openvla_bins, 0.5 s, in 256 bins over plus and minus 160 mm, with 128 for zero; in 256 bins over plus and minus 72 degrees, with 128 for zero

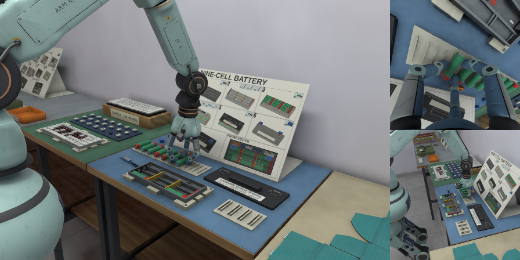R -38 89 982, -11 91 41, -76 -34 55, 31, tips 0 -24 147, 20 11 147, -21 11 146. Base. Camera 442, 2 -94 -34

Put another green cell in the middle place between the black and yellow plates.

128 128 128 128 128 128 36 128 131 127 121 124 127 130 127 128 128 128 128
